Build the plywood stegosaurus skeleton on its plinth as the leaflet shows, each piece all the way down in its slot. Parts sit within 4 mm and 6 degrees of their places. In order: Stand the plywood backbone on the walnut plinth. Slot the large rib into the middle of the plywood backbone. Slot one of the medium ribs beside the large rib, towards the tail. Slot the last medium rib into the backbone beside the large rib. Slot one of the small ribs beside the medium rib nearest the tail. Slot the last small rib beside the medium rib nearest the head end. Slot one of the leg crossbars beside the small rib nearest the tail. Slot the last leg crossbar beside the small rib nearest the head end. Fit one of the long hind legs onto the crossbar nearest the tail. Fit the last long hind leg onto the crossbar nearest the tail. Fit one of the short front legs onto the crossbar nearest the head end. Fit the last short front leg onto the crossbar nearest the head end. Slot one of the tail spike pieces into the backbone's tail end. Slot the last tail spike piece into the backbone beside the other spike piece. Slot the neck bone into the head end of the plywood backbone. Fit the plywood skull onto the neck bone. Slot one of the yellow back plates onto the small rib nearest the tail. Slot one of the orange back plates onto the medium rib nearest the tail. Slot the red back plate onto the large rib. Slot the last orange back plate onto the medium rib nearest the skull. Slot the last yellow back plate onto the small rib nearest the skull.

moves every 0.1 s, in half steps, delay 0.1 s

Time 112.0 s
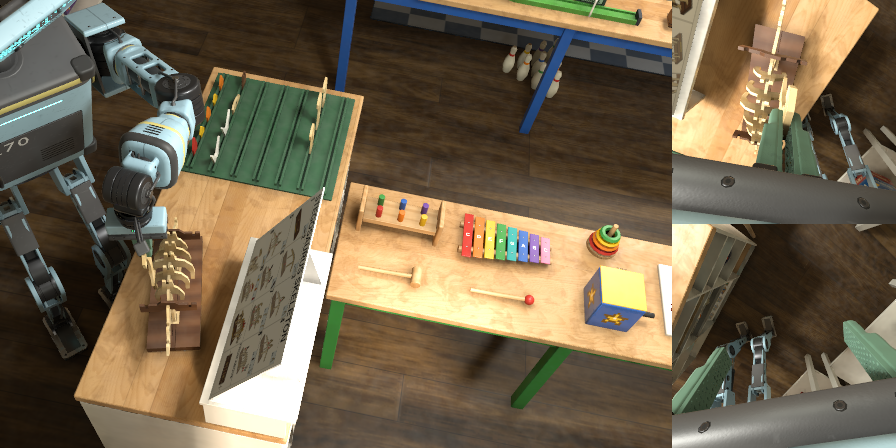C554 R330799414500600499421500439110e259741446 L428812445500600501401500490005e440772519

L492604487e507552491
L498610498e516556501
L502596502
L500580502
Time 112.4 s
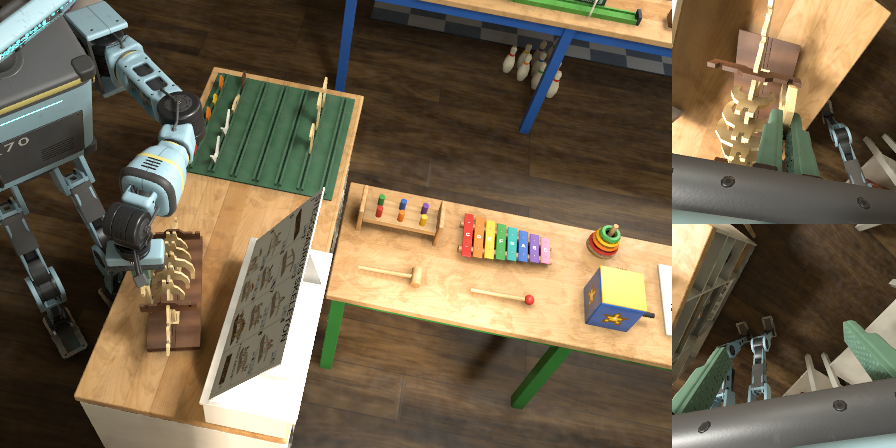C554 R330799415500600499421500439110e259741446 L427834443500600500401500489005e442784519

L500558500
L500538500
L500518500
hold
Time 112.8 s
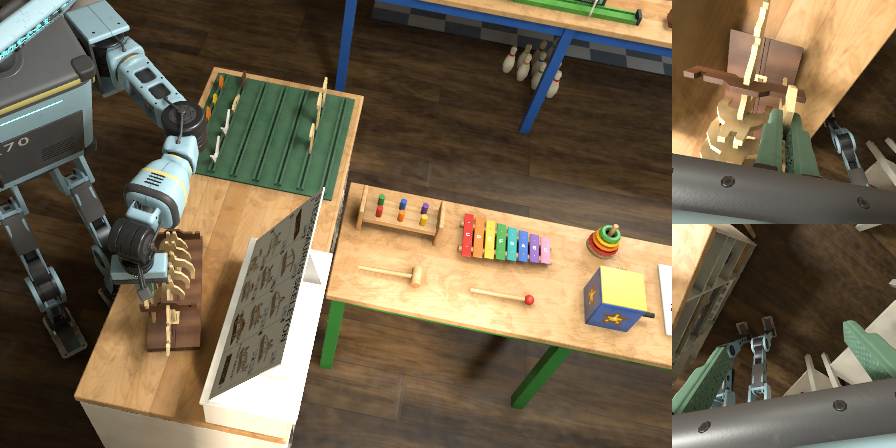C554 R330799415501600499421500439110e259741446 L427843443500600500401500489005e442789519

hold
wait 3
L500498500
hold
hold
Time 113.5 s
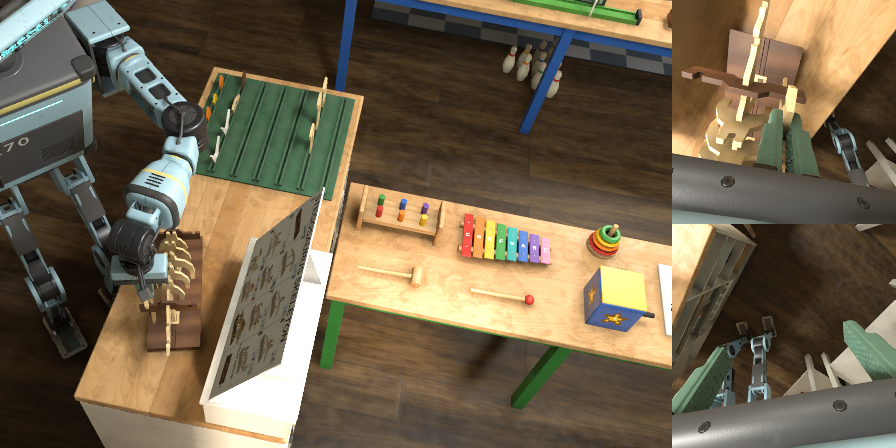C554 R330799415501600499421500439110e259741446 L427843443500600500401500489005e442789519

hold
L496504501
L491510503
L493516503
L498516502
